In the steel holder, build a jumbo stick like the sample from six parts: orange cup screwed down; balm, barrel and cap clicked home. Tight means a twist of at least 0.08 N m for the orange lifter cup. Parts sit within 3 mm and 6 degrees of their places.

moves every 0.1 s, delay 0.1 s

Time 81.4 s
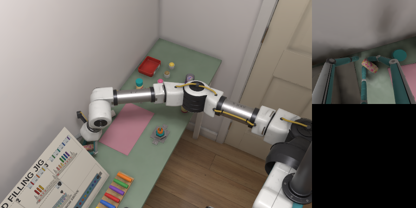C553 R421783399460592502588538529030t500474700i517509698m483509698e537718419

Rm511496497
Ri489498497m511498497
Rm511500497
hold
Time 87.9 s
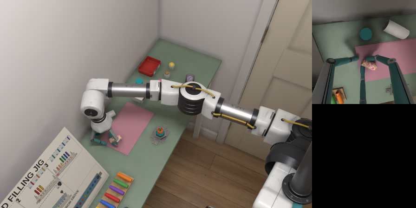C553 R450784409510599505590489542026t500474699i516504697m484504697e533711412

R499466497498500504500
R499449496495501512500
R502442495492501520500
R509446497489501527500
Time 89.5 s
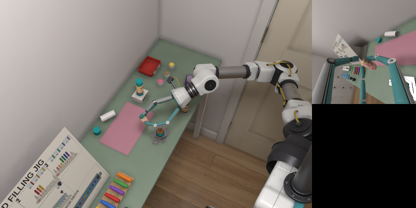C553 R490749415415538464535593515026t500474699i516504697m484504697e634733462

R532517510494500514500e554524476
R529521509494501513500e547529473
R525525509495501512500e540535470
R521526508496501510500
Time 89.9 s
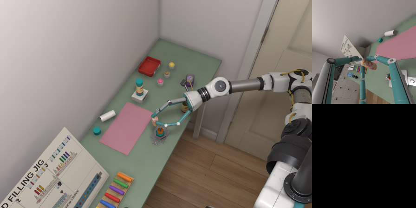C553 R500753418410522461520598509026t500474699i516504697m484504697e652739455

R517524507497501508500
R511517504498501506500
hold
R502503500
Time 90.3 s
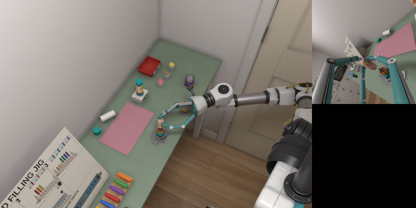C553 R505760420409513461512599505026t500474699i516504697m484504697e661750446

hold
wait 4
R499499498
hold
hold
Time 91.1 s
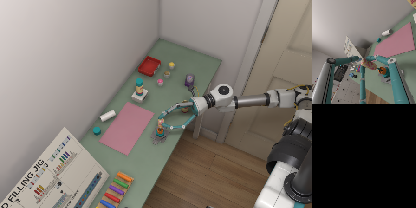C553 R506760420408512462511599505026t500474699i516504697m484504697e662753445

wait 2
R499499498500500499500
R499501498501500498500
R498502498
R498502497502500498500
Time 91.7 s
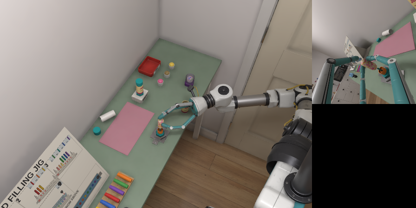C553 R505760420408513462512599505026t500474699i516504697m484504697e661752445

R499503498
R499504498
R500505498
R500506498
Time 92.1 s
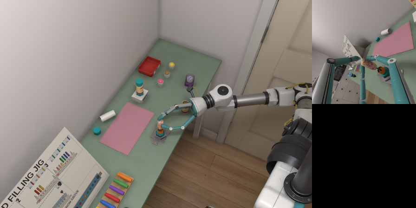C553 R505762420409515462513599506026t500474699i516504697m484504697e661751446

R500506498
R500506499
R500506499
R500506499
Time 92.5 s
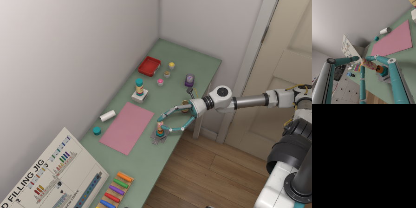C553 R505764420409515462513599506026t500474699i516504697m484504697e661753445

R500506498
R499505498
R499505498
R500505499
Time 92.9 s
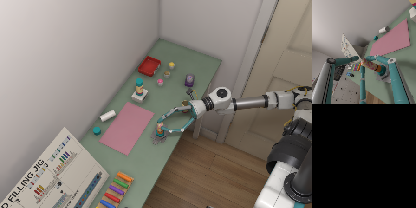C553 R505767420409515462513599506026t500474699i516504697m484504697e661754444

R500504499
hold
hold
hold
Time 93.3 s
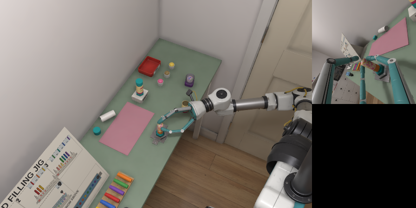C553 R505768420409515462513599506026t500474699i516504697m484503697e661755444

hold
R500502498
R500505498
R500508498
R500510499
R500511499500500499500
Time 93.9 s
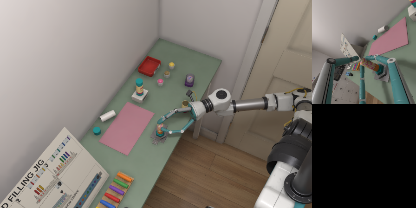C553 R505769420409515462513599507026t500474699i517501697m485501696e661756443

R500512499
R500512499
R499509499
Rt500503499m518503495
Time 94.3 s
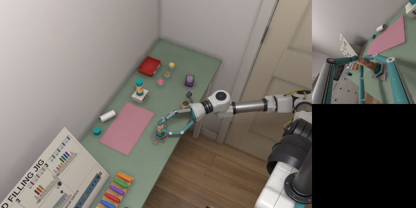C553 R505772420409515462513599506027t500472700i517499697m485498696e660758442

Rt500505499i482502495m518502495
R500501499t500506499
R500499499
R500495499i483501495
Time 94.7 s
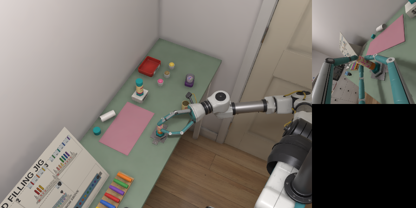C553 R505773420409515462513599506027t500471700i516499696m486498696e660759442

R500494498m517501495
R500494498
hold
Rt500502499i482497494m518498494
